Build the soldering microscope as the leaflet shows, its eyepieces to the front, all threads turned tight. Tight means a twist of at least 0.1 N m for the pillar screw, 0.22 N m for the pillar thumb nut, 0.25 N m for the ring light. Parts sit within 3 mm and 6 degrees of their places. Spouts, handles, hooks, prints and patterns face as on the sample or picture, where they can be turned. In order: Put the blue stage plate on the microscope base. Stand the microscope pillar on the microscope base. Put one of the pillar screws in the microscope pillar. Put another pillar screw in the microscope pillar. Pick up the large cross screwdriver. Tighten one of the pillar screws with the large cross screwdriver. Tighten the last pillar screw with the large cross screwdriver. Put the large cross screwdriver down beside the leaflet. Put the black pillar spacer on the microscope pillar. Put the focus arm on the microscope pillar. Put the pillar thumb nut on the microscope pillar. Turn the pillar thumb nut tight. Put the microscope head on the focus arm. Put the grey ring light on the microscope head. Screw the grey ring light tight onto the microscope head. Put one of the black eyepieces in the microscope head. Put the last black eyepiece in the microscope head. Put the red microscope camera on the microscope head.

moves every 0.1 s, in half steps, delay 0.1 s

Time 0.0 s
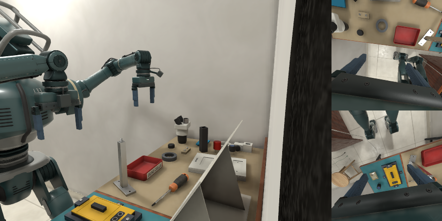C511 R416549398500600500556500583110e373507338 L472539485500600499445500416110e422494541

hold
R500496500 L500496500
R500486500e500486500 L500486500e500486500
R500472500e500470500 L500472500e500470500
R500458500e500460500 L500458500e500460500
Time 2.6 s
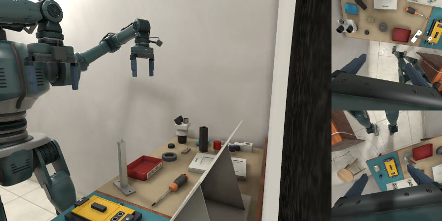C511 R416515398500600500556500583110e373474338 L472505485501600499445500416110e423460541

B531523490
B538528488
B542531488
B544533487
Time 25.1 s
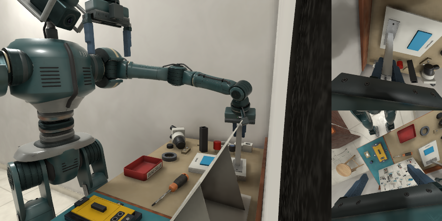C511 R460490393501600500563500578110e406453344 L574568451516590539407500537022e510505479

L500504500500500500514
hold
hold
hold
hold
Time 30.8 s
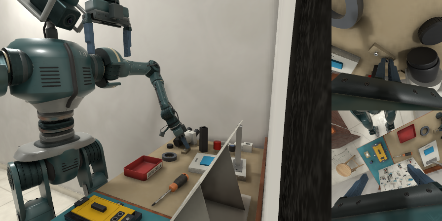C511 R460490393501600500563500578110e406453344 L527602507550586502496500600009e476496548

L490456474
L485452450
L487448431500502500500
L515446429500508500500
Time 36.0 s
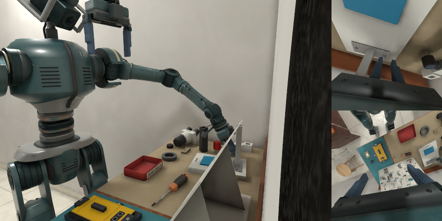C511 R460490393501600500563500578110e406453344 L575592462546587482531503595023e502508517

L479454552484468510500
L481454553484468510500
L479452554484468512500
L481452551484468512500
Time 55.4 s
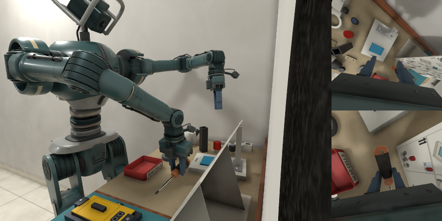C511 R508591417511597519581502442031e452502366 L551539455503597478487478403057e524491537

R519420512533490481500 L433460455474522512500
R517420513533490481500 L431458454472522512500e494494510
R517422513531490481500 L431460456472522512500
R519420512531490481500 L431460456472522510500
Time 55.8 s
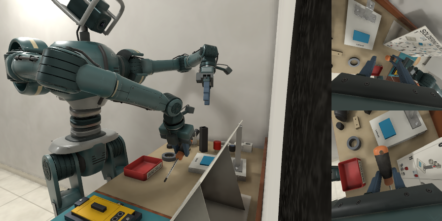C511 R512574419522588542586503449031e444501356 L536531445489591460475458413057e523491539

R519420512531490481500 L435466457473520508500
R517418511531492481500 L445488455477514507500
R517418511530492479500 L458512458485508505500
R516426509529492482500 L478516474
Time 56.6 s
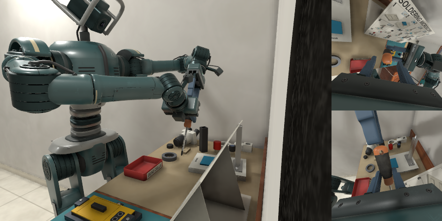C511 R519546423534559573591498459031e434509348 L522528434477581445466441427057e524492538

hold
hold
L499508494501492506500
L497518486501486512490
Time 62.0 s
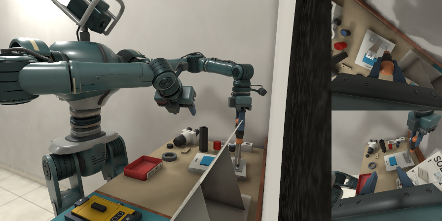C511 R513537413534559573591498459055e426504342 L569557437500600500489500401028e534491504

L500512500500582500500
L500512502500604502500
L500512502500606502500e500504500
L500512502500608500500e499500504
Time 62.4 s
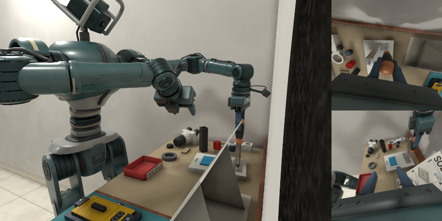C511 R513537413534559573591498459055e426504342 L569557437500600500436500424028e534493503

L500512502500606500500
L501512504500608500500
L501512504500608500500
L503512503500608500500e499502504
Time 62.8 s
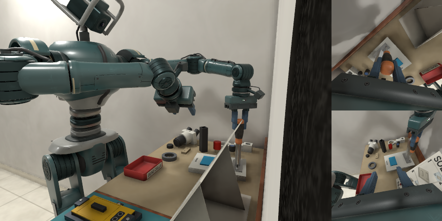C511 R513537413534559573591498459055e426504342 L569557438500600500400500491028e534493504

L503512503500606500500
L503512503500608500500
L503512503500606498500
L503512503498608498500e501504504
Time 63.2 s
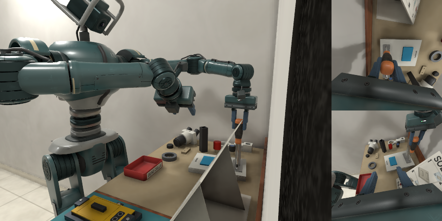C511 R513537413534559573591498459055e426504342 L569557438499600500423499564028e534493504

L504512501500606498500e500498500
L504512501500608498500
L504512501500600498500
L504512501498562498500
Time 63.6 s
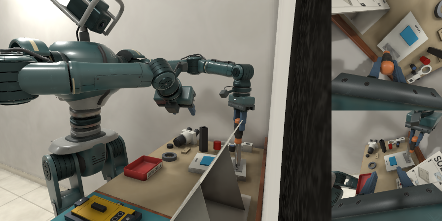C511 R513537413534559573591498459055e426504342 L569557438499600501490499600028e534494504

L502512502498524498500
L502512500
hold
L502510500
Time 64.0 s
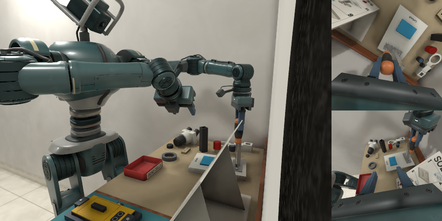C511 R513537413534559573591498459055e426504342 L569557438499600500509500600028e534494504

L502502500
L502492500500492498500
L502490500500456498500
L498494500500418500500e500492500
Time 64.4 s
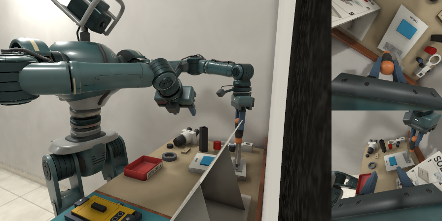C511 R514537413534559573591498459055e426504342 L570557438500600500503500600028e534494504

L498500500500398500500
L500500498500394500500
L498502498500392500500e501496496
L498502500500394500500
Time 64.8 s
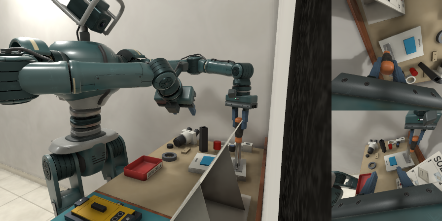C511 R513537413534559573591498459055e426504342 L569556438500600500435500576028e534493505

L498500498500394500500
L500500500500392500500
L502500498500392500500e501492494
L500500498500394500500
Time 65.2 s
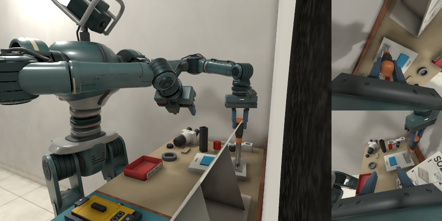C511 R513537413534559573591498459055e426504342 L569557438500600500400500507028e534493505

L500500498500394500500
L500500500500394500500
L502500500500392500500e500494498
L502500500500394500500
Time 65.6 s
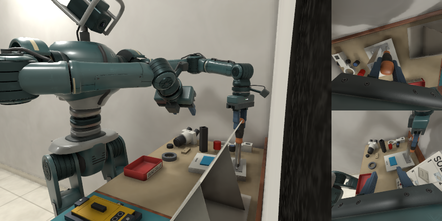C511 R513537413534559573591498459055e426504342 L569557438500600500424500434028e534492504

L502498498500394500500
L500500500500394500500
L500500500500394500500e500492498
L502500500500394500500
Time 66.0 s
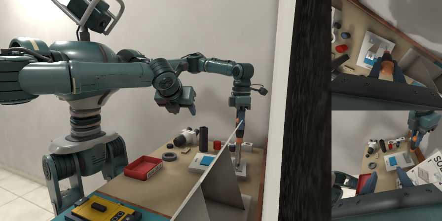C511 R513537413534559573591498459055e426504342 L569557438500600500493500400028e534492504

L502498500500394500500
L502500502500392500500
L502500502500394500500e498494502
L500500502500392500500
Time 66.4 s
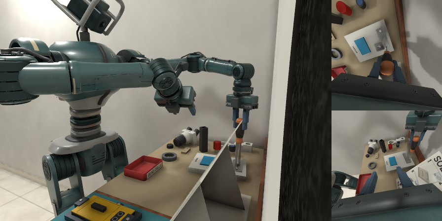C511 R513537413534559573591498459055e426504342 L570557438500600500565500424028e534491503

L500498502502392500500
L500500502502400500500
L500500500500438500500e500492498
L500500500500476500500
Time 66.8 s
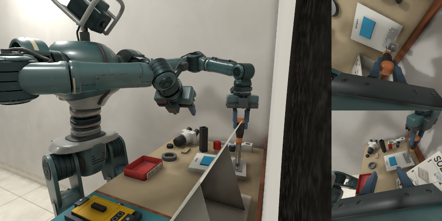C511 R513537413534559573591498459055e426504342 L570557438500600500599500487028e534490503

hold
hold
L498498498
L497498497498502498500
L497504497
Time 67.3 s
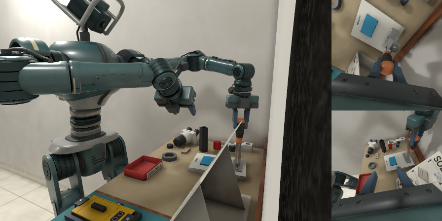C511 R513537413534559573591498459055e426504342 L570557438500600500600500491028e534489503

L500512500
L498512502
L501506504500508500500
L500504502500544500500
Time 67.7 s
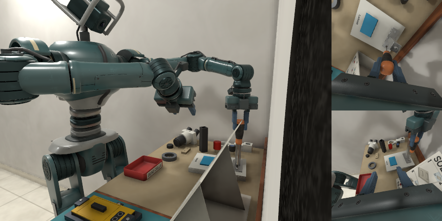C511 R513537413534559573591498459055e426504342 L569558438500600499600500491028e534490503

L500504502500582500500
L500504500502604500500
L500504500502608500500e500502498
L500504500500608498500
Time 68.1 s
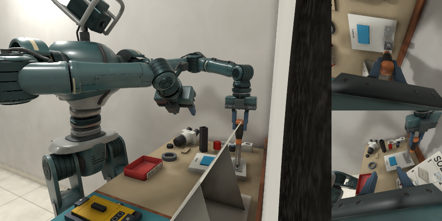C511 R513537413534559573591498459055e426504342 L569558438500600499583500444028e534491504

L500504502500608498500
L500504502500608498500e500500502
L502504500500608498500
L500502500500608498500
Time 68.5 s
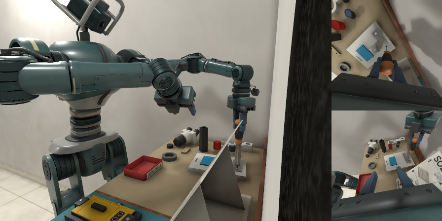C511 R513537413534559573591498459055e426504342 L569558438500600499519499402028e534492504

L500502500500606498500
L500502500500606498500e499500504
L502502500500606498500
L502502500500608498500
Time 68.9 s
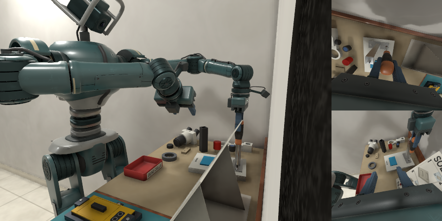C511 R513537413534559573591498459055e426504342 L569558438500600500444500417028e534492504

L502502500500606498500e500504502
L500502500498604498500
L500502500498606498500e499500506
L500502500498608498500
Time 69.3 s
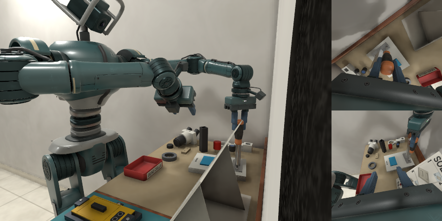C511 R513537413534559573591498459055e426504342 L569558438500600500402500481028e534493504

L502502498498606500500
L502502498498608500500e499502504
L500502500498606500500
L500502500498608500500
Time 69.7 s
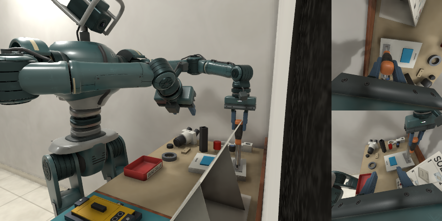C511 R513537413534559573591498459055e426504342 L569558438500600501417500556028e534494504

L502502500498606500500e500502502
L502502500498608502500
L500502500498598502500
L498502498500564500500
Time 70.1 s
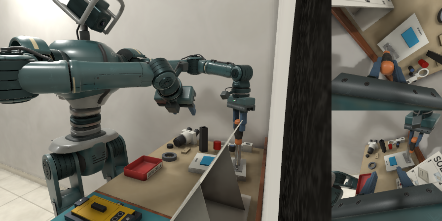C511 R513537413534559573591498459055e426504342 L569558438501600500481500598028e534494505

hold
L500502500498504502500
hold
hold
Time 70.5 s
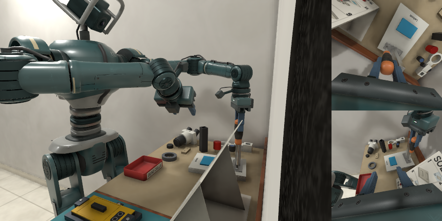C511 R513537413534559573591498459055e426504342 L569558438501600500510500600028e534494505

L498492500
L498484498500492500500
L498484498500456502500e498488500
L500494500500416500500e500490498
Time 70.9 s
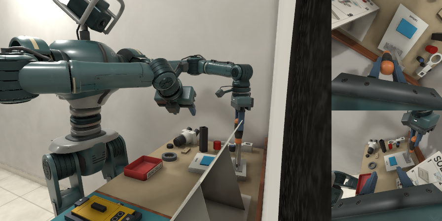C511 R514537413534559573591498459055e426504342 L569557438501600500508500600028e534494505

L500500500500396500500
L500500500500394500500
L498500500500394500500e500498500
L500500500500394500500
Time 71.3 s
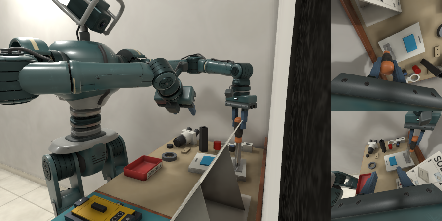C511 R513537413534559573591498459055e426504342 L569556438500600500443500582028e534493505

L500500498500394500500e500496498
L500502498500392500500
L500500498500392500500e500494498
L500500498500394500500
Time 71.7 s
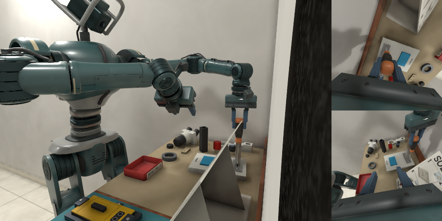C511 R513537413534559573591498459055e426504342 L569556438501600500402501518028e534493505

L500500500500394500500
L500500500500394500500e498496502
L500500500500394500500
L502498498500392500500
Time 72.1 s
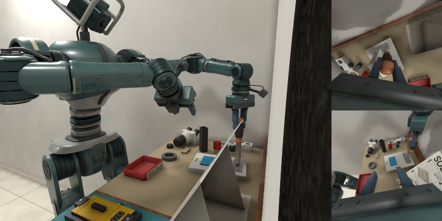C511 R513537413534559573591498459055e426504342 L569557438500600500417500444028e534492504

L502500498500394500500e499492496
L502500498500394500500
L500498500500392500500
L500498502500394500500
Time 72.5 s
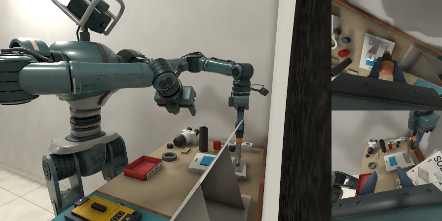C511 R513537413534559573591498459055e426504342 L569557438500600500482500402028e534491504

L500500502500394500500e500496500
L502500500500394500500
L502500500500392498500
L500500502500392498500e499494504
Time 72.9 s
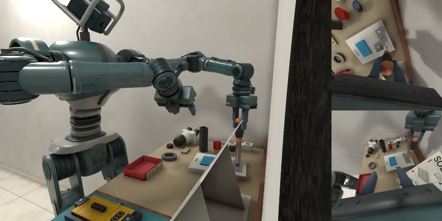C511 R513537413534559573591498459055e426504342 L569556438500600500557500418028e534490503

L500500502500394500500
L500498500500402500500
L500500500500438500500
L500500500500478500500
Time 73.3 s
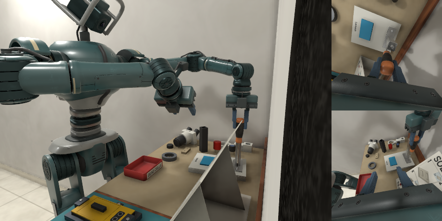C511 R513537413534559573591498459055e426504342 L569557438500600500598500481028e534490504

hold
L500500500500500500500
hold
L500500498
hold
L500508498
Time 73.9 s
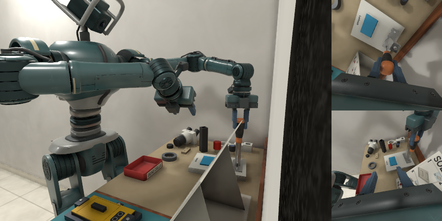C511 R513537413534559573591498459055e426504342 L570557438500600500600500490028e534490504

L500514500
L500510502
L501504504500506500500
L500504502500542500500e500498500
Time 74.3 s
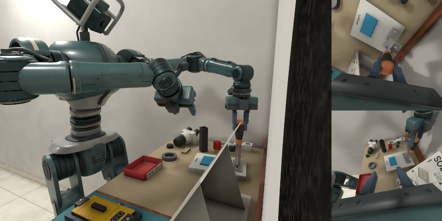C511 R513537413534559573591498459055e426504342 L569558438500600500600500490028e534491503

L500504502500582500500
L500504500500604500500
L500504500500608500500e500504500
L500504500500608498500
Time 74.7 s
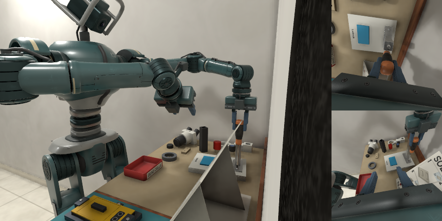C511 R513537413534559573591498459055e426504342 L569558438500600499583500444028e534491504

L500504500500610498500
L500504500500608498500e502500498
L500504500500608498500
L500504500500608498500
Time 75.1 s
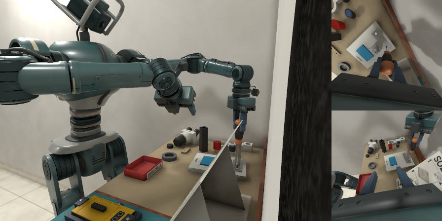C511 R513537413534559573591498459055e426504342 L569558438500600499519499402028e534492504

L500504500500608498500
L500504500500608498500e502500498
L500504500500608498500
L502504500500608500500
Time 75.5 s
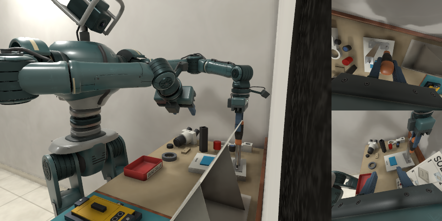C511 R513537413534559573591498459055e426504342 L569558438500600500444500417028e534492504

L502504500498608500500
L500504500498608500500e499498504
L500504500498608498500
L500504498498610498500
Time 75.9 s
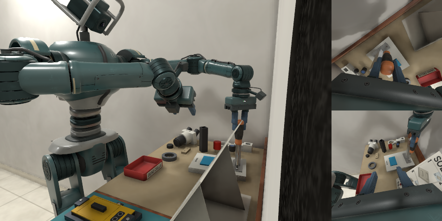C511 R513537413534559573591498459055e426504342 L569558438500600500402500480028e534493504

L500504500498608500500
L500504500498608500500
L500504500498608500500e499500504
L500504498498608500500
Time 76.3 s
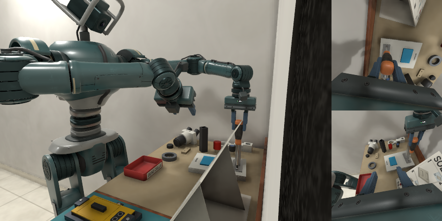C511 R513537413534559573591498459055e426504342 L569558438500600500417500556028e534494505

L500504498500608500500
L500504498500608500500
L500504500498600502500e500500500
L500504500498564502500
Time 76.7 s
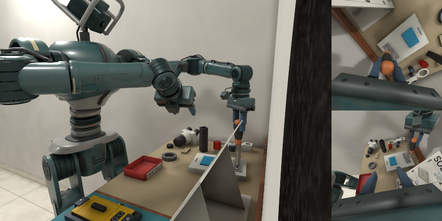C511 R513537413534559573591498459055e426504342 L569558438501600500481500598028e534494505

hold
hold
hold
L498492500
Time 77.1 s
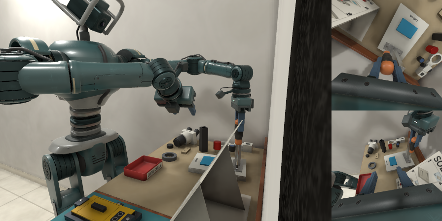C511 R513537413534559573591498459055e426504342 L569558438501600500509500600028e534494505

L498484500500492502500
L498484500500456502500
L500494500500418500500
L500500500500398500500e500498500
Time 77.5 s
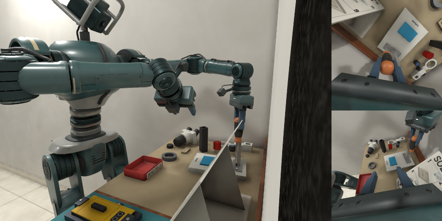C511 R513537413534559573591498459055e426504342 L569556438500600500488500599028e534493505

L500502500500394500500
L500500498500394500500e500492498
L498500498500392500500
L498500498500394500500
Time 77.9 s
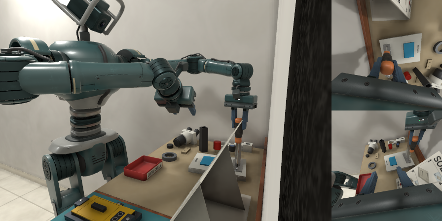C511 R513537413534559573591498459055e426504342 L569556438500600499421500562028e534493505

L500502500500394500500
L500502500500394500500e501496496
L500500500500394500500
L500498498500394500500
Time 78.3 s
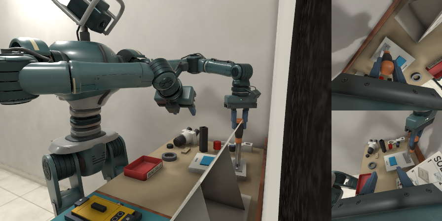C511 R513537413534559573591498459055e426504342 L569557438500600500401500488028e534492505

L502498498500394500500e500498498
L502500498500392502500
L502500500500392500500e500494498
L500500500500394500500
